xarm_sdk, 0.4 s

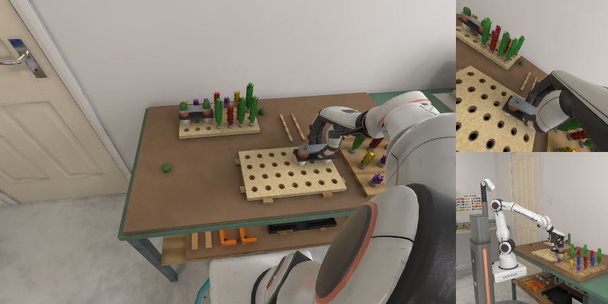R 449 -190 116, 8 4 -100, 100 0 8, 26, tips 21 41 177, 34 87 178, 9 88 178, -15 61 80, -31 59 72. Base. Camera 17 148 629, 65 -6 -76, -10 -100 0
arm.set_servo_cartesian([448.6, -189.7, 115.9, 175.5, -2.1, 90.3])
arm.set_gripper_position(161)
arm.move_thumb(21.3, 40.6, 176.6)
arm.move_index(33.8, 87.5, 178.2)
arm.move_middle(8.8, 87.8, 177.8)
arm.move_ring(-14.6, 60.9, 79.8)
arm.move_little(-30.9, 59.1, 72.3)
base.move(0.0, 0.0, 0.0)

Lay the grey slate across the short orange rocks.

arm.set_servo_cartesian([448.6, -189.7, 115.5, 175.5, -2.1, 90.3])
arm.set_gripper_position(221)
arm.move_thumb(21.1, 35.1, 176.7)
arm.move_index(33.6, 93.9, 178.3)
arm.move_middle(8.7, 94.3, 177.9)
arm.move_ring(-14.6, 60.9, 80.8)
arm.move_little(-30.2, 58.9, 72.8)
base.move(0.0, -0.1, 0.0)
